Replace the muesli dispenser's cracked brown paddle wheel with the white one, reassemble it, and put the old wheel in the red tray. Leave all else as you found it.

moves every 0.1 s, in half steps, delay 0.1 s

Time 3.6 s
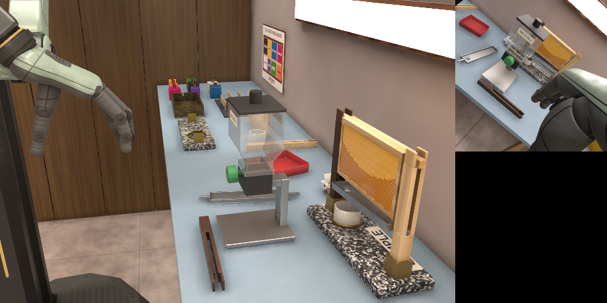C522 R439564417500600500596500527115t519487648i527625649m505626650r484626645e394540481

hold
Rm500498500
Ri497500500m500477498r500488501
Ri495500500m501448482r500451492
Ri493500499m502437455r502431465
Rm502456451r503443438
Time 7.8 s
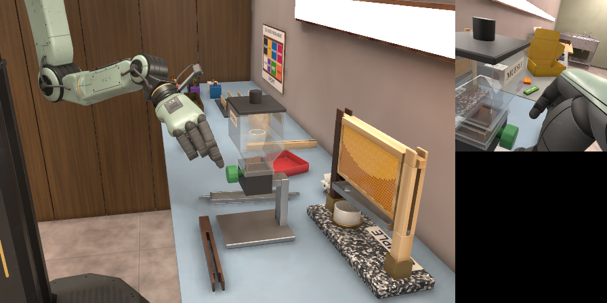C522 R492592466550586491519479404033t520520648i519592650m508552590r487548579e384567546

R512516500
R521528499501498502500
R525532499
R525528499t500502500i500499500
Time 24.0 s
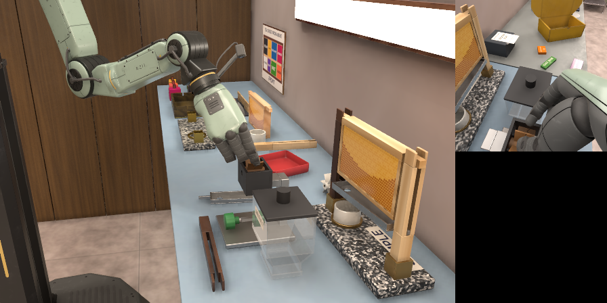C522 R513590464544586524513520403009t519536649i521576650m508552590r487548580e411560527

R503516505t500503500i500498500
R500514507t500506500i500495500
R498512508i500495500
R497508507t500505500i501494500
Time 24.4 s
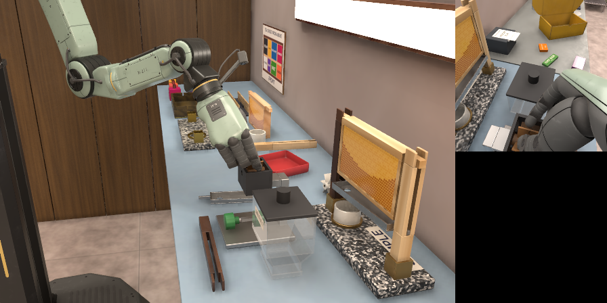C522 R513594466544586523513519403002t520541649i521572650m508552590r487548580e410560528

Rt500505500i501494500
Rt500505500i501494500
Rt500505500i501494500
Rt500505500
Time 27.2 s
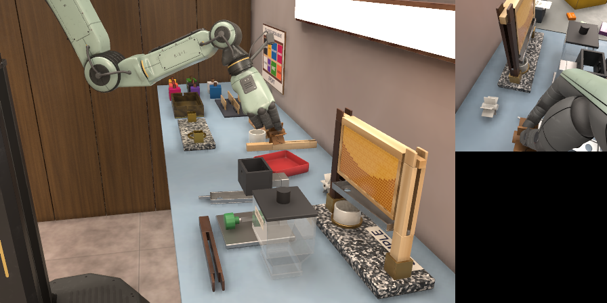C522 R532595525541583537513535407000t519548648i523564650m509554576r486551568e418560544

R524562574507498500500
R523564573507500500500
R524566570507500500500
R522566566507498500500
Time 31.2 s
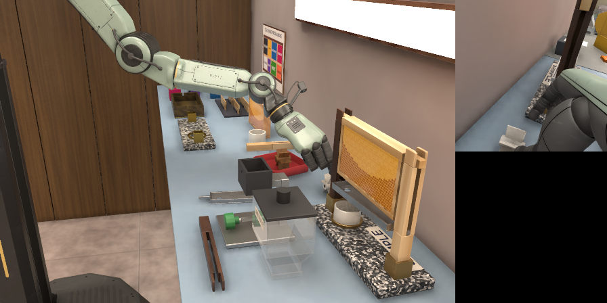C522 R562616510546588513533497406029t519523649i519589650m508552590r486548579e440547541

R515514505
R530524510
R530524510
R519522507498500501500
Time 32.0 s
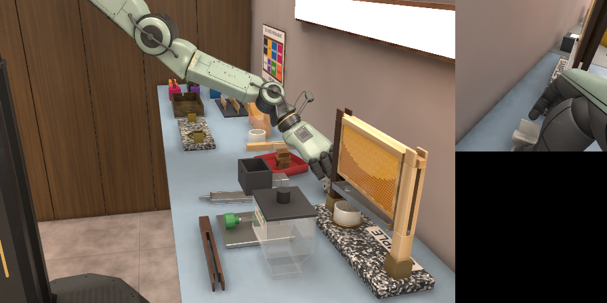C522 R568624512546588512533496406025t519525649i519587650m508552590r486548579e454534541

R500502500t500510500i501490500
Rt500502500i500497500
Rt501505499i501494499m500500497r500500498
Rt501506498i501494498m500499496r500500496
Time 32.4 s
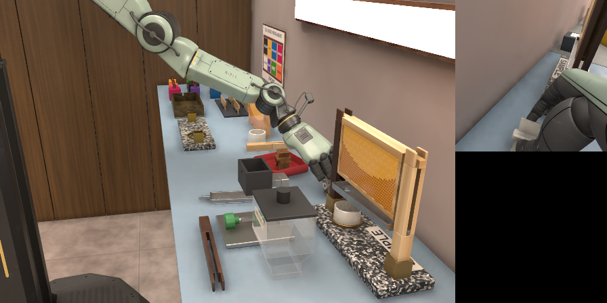C522 R567625512546588512533496406015t519532649i520580650m508552589r486548579e454534541

Rt500503499i500497499
Rt500503500i500497500m500500496r500500497
Rm500500496r500501497
Rr500501497
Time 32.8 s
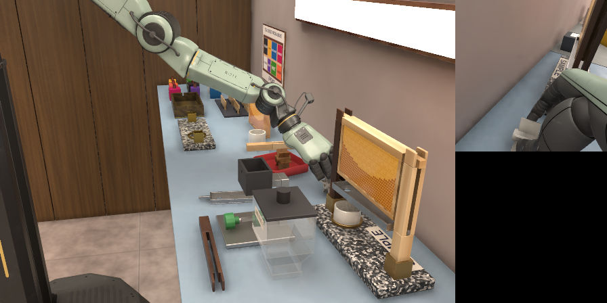C522 R568625512545588512533496406014t519533649i520579650m508552583r486549574e454534541

Rt501506499i501494499m500501497r500501497
Rr500501498
Rt501507499i501494499m500501498
Rm500501498r500501499
Ri501493498
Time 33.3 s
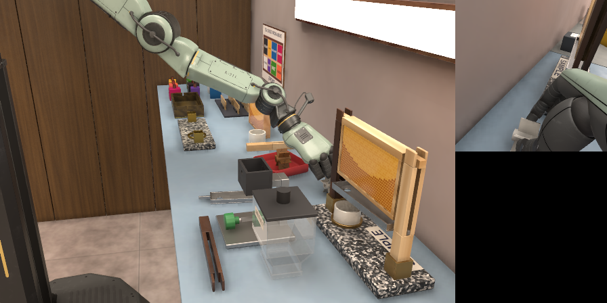C522 R568625512545588512533496406013t520534649i521579650m508553580r486550571e454534541

Rr500500499
Rm500500499r500500499
R500498500t501507498r500500499
R499486498m500500498r500501499
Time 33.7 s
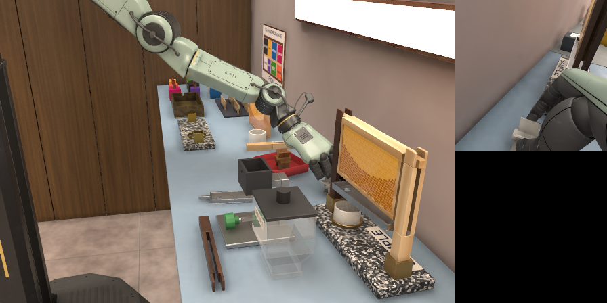C522 R568625512545588512533496406013t519533649i521578650m508554579r486551570e454534541

R497472499t501508498r500501499
R490466499i501492498r500500499
R481464495m500500499r500500499
R473464493500502500500t501509498i501491498r500500499
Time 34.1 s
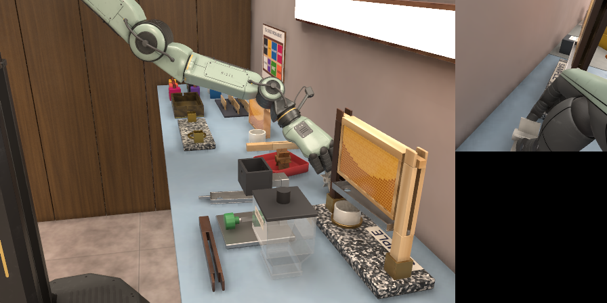C522 R566619512545588512533496406013t520534648i521578650m508554577r486551569e445543541

R470462493t501510498i501490498
R465458489500502500500
R457454486500504500500
R451450485
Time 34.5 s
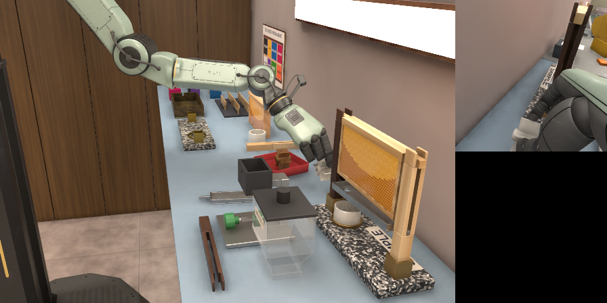C522 R559609509546588511531496405013t520534648i520578650m508554576r486551568e433552542

R443442476500504500500
R439434465500504500500
R438436456500504500500
R440440447500506500500
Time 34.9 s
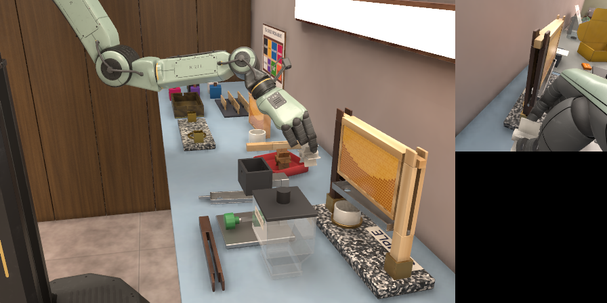C522 R546596503546588510528496404013t520534649i520578650m508554576r486551568e422558541

R441442438500506500500
R443444434500506500500
R442448432
R441454430500504500500
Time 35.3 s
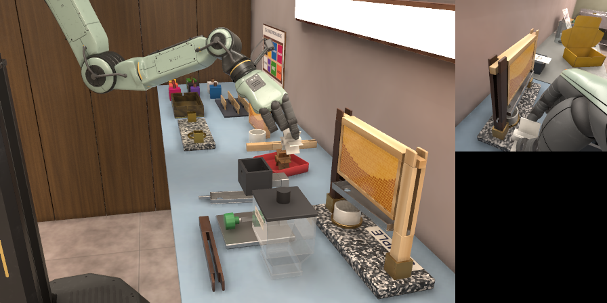C522 R533583490547588508524496403013t520534649i520578650m508554576r486551568e415560538

R438472428500506500500
R435490427
R442502435498504501500
R453512449
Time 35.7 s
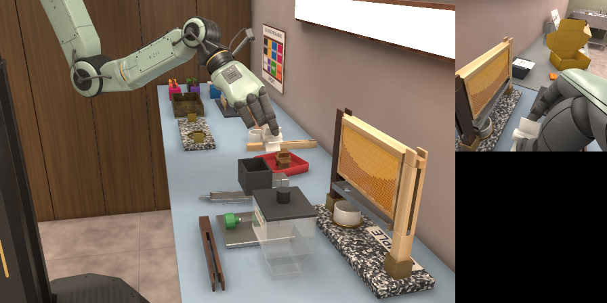C522 R519578474547588507522496402013t520534649i520578650m508554576r486551568e408562534

R469520468500502500500
R483526484
R494532494
R499530498498502501500
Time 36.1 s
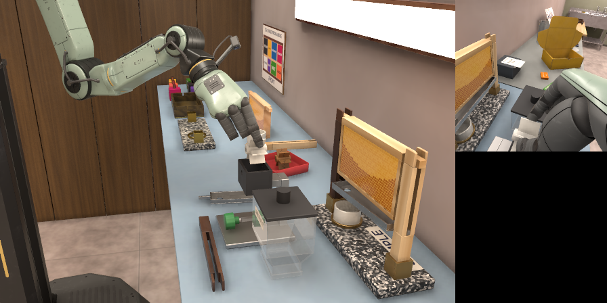C522 R513583468547588507521496402013t520534649i520578650m508554576r486551568e405563534

R500518500
hold
hold
hold
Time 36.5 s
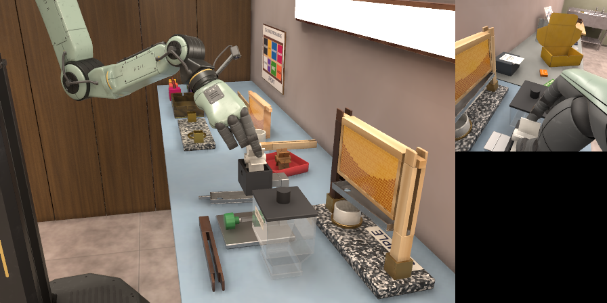C522 R513587468547588506520496402013t520534649i520578650m508554576r486551568e404563535

R500502500
R498506501
R498508501502502499500
R500510500
R500510500
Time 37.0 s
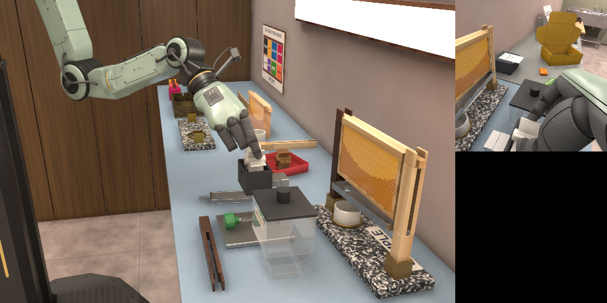C522 R513588468547588506519496402013t520534649i520578650m508554576r486551568e404563535

R498510501
R498510501
R500512500
R500510500
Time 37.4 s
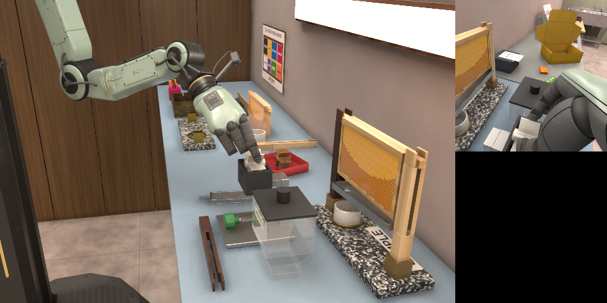C522 R513591468547588506519496402013t520534649i520578650m508554576r486551568e403564535

R500510500
R500510500
R500510500
R500510500
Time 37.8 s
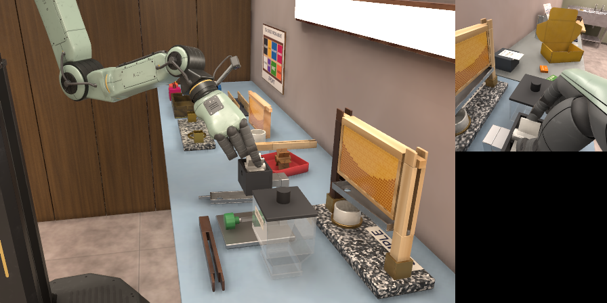C522 R513593468547588506519496402013t520534648i520578650m508554576r486551568e403564536

R500510500
R500508500
hold
hold
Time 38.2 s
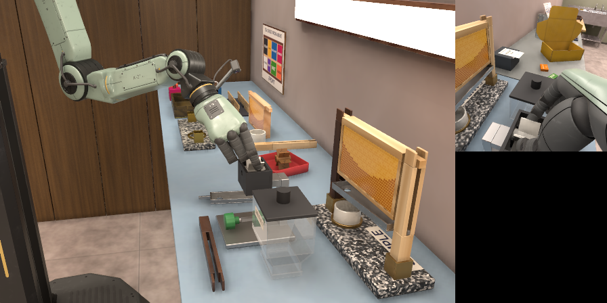C522 R513595468547588506519496402013t520534649i520578650m508554576r486551568e403564536

Rt500507498i501492498
R500498500t500502499i500497499
Rt500499500i500501500
hold
Ri500501500
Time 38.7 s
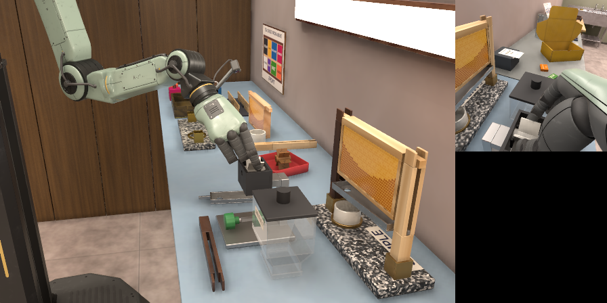C522 R513595468547588506519496402015t519533648i520579650m508554576r486551568e403564536

Rt500499500i500501500
Rt500497500i499503500
R500498500t500496500i499503500
R498496501t501495500i500502500
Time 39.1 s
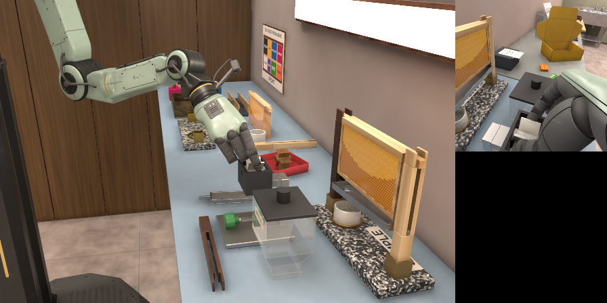C522 R513594468547588506519496402017t519532648i520582650m508554576r486551568e403564536

R498494501
R498490501
R495484499t500497501
R485480498t499500500m500499503r500499503
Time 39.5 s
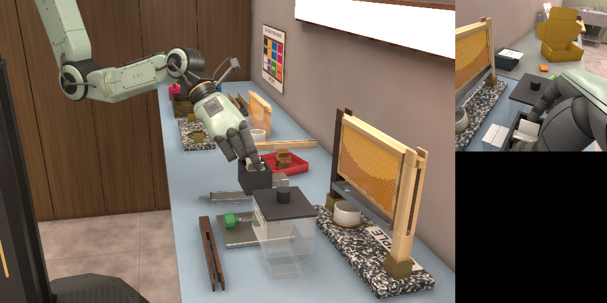C522 R512592468547588506519496402022t520528648i520583650m508554576r486551568e403564536

R468484494m500500507r500499506
R444492489t500502500m500500507r500499506
R431504486t500498500i500503500m499500507r500499506
R433522487503498501500t500495500i500506500m499499506r500499505
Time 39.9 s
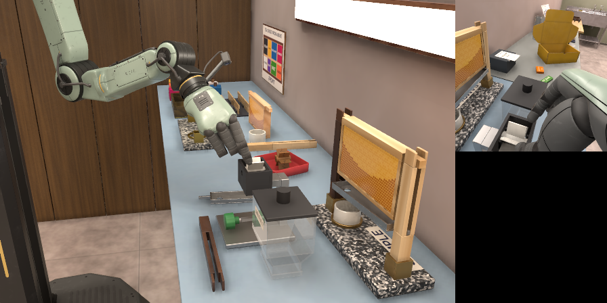C522 R503590466547588506519496402021t520528649i520584650m508553583r486550574e396566538

R449544489t500492500i500508500r500499504
R470568493m500500503r500499503
R484588496501500502500i499503500
R489598497503500501500
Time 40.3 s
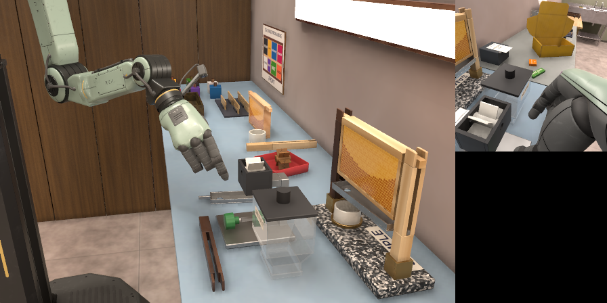C522 R494602464547588508520498402032t520521649i520592650m508552589r486549579e389567541

R490594499503500501500
R491576501
R496552500
R497526499
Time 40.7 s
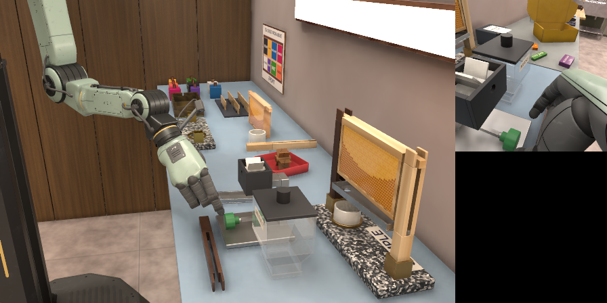C522 R492620464546588509520500402033t520520649i519592650m508552589r486548580e388567542

hold
hold
R511512503501502502500
R519526505
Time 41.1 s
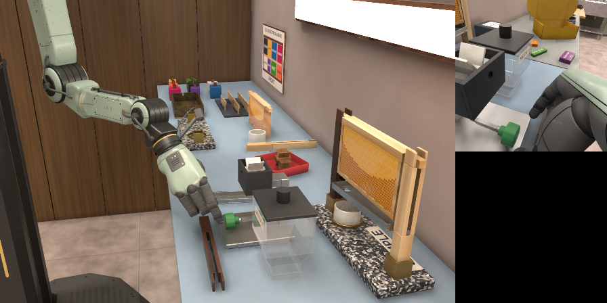C522 R492622464546588509520500402033t520520649i519592650m508552589r486548580e389567541

R521528504500502500500
R521522504t500503500i500497500
R521518504t500506500i500494500
R518514503t500509500i501491500
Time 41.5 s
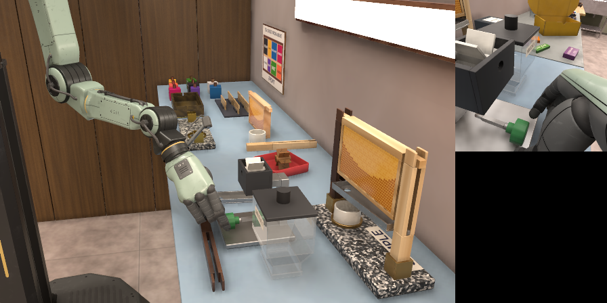C522 R496628465546588509519500402031t520522649i519591650m508552589r486548580e393566539

R511508503t500510500i501489500
Rt500510500i501493500
Rt500498500i500498499
Rt500504499i500492498m500500499r500500499
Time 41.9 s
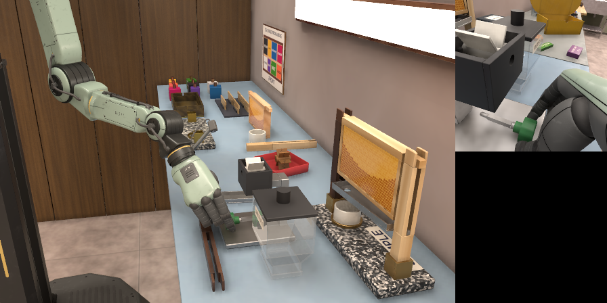C522 R498630465546588509519500402018t520531649i520583651m508552589r486548580e394566539

Rt501511497i502485496m500500496r500500496
Rt502518495i503483495
R500496500i502484496m500500496r500500496
R495482499t501518496i502483496m500500496r500500497
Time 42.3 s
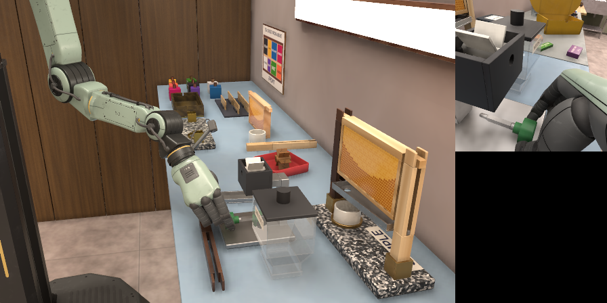C522 R498630465546588509519500402017t520530648i521580650m508553586r486548576e394566539

R487468498m500500496r500501497
R469468495496500500500m500500496r500501497
R450474491491500501500
R437474489488500500500t502517496m500500496r500501497
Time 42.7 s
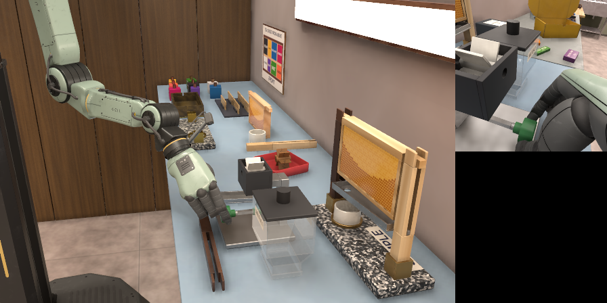C522 R493624464546589507519498402017t519531648i520580650m508553580r486549572e388567542

R438468491487500498500
R455452495486498499500m500501497r500501497
R476434498486498499500
R494426501486500499500
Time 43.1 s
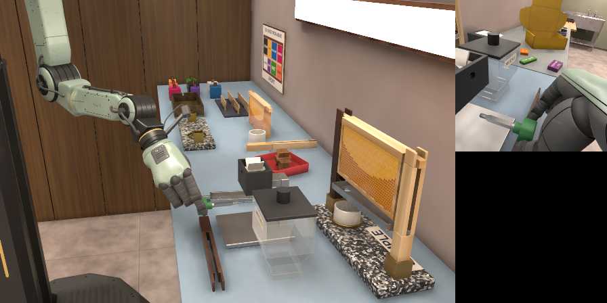C522 R482614462546589498519487403017t519530648i520580650m508553576r486551568e380568548

R504428502486500499500
R509446504490500499500
R511470503496500500500
R510486501
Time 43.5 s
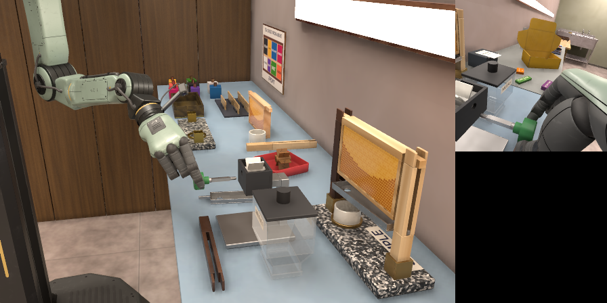C522 R483601462547588490519479404017t519530648i520580650m508554576r486551568e379568549

hold
hold
hold
R501500502
R505500501501500497500
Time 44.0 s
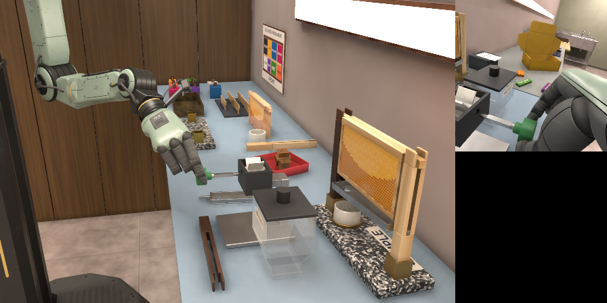C522 R484600462547588490519479404017t519530648i520580650m508554576r486551568e380568549

R510500501502500496500
R512500500
R513500502
R511500503
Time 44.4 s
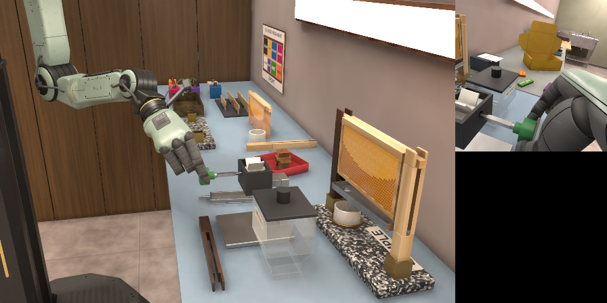C522 R486600462548587491519479404017t519530648i520580650m508554576r486551568e381568548

R511500503
R511500503
R511500503
R511498503
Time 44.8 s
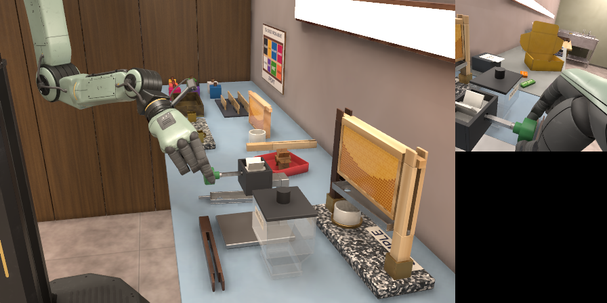C522 R488600463548587491519479404017t519531648i520580650m508554576r486551568e382567547

R514498503
R514500503
hold
hold
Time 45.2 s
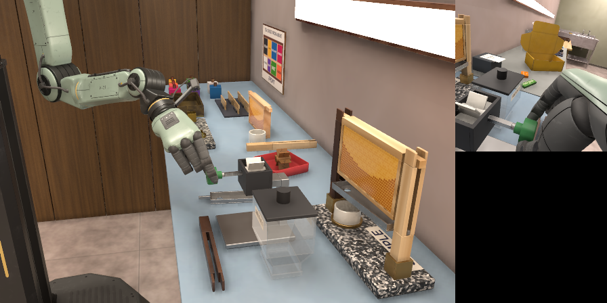C522 R490600463548587491519480404017t518531648i520581650m508554576r486551568e383567546

Rt504517496r500501499
hold
R508498502
R514498503
R518498503500500500500
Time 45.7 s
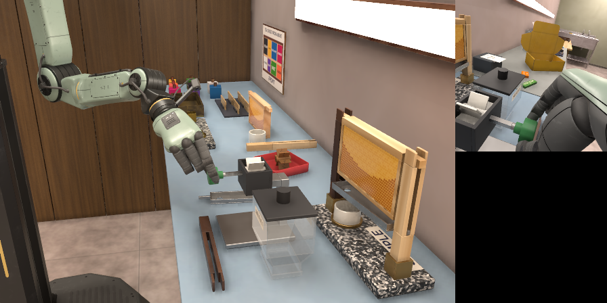C522 R490600464548587491519480404017t519531648i520581650m508554576r486552567e384567546

R519500505
R519500505
R519500505500500500500
R518498503
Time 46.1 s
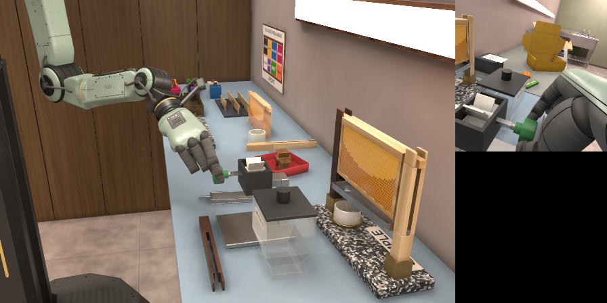C522 R493600464547588491518480404017t519531648i520581650m508554576r486552567e386567545

R514498503
hold
hold
R511500503
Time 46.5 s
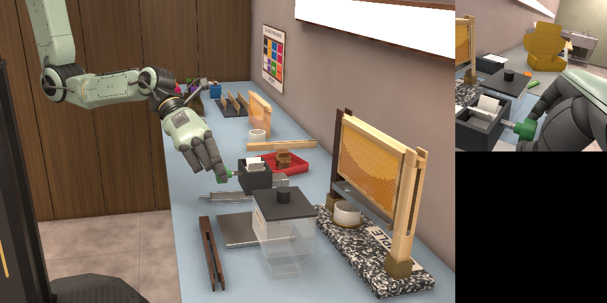C522 R495600464547588491518480404017t519531648i520581650m508554576r486552567e386567544

R516500504
R519500505
R521500504t505517495
R521500504
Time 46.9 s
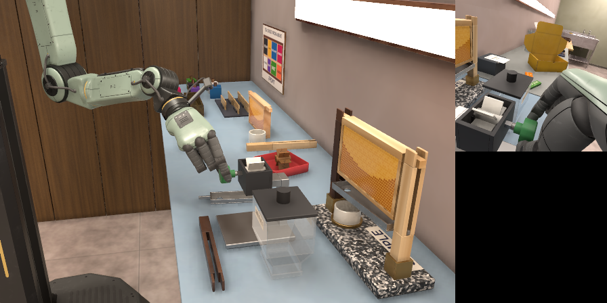C522 R497600465547588491518480404017t519531648i520581650m508554576r486552567e388567544

R519498505
R519498505
R519498505
hold
